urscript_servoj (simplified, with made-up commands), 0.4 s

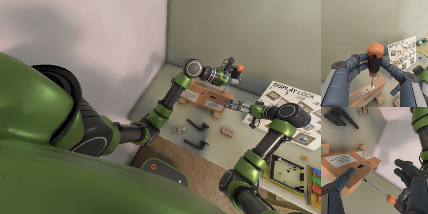R joints 12 13 111 32 -104 -104, 548 -137 232, 6 91 -41, -47 39 79, 90, tips 0 -54 145, 12 53 147, -12 53 146. L joints -17 18 114 58 -79 62, 631 -81 364, 78 -53 -32, -57 -82 -1, 25, tips 0 21 144, 12 -21 146, -12 -21 146. Torso joints 637. Base. Camera 92 29 825, 43 22 -88, 46 -89 0
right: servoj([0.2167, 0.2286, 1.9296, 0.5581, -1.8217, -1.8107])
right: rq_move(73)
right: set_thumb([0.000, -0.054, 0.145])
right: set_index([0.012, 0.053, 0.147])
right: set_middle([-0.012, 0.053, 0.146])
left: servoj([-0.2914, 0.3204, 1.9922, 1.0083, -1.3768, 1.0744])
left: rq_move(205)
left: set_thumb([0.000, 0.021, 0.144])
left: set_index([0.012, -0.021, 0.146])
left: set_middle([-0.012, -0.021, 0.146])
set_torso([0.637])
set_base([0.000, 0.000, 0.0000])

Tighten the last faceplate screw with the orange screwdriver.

right: servoj([0.2165, 0.2300, 1.9266, 0.5580, -1.8211, -1.8109])
right: rq_move(74)
right: set_thumb([0.000, -0.055, 0.145])
right: set_middle([-0.012, 0.052, 0.146])
left: servoj([-0.2462, 0.3589, 1.9224, 1.1241, -1.4746, 1.0001])
left: rq_move(235)
left: set_thumb([0.000, -0.008, 0.130])
left: set_index([0.012, 0.003, 0.137])
left: set_middle([-0.012, 0.004, 0.137])
set_base([0.000, 0.000, 0.0004])
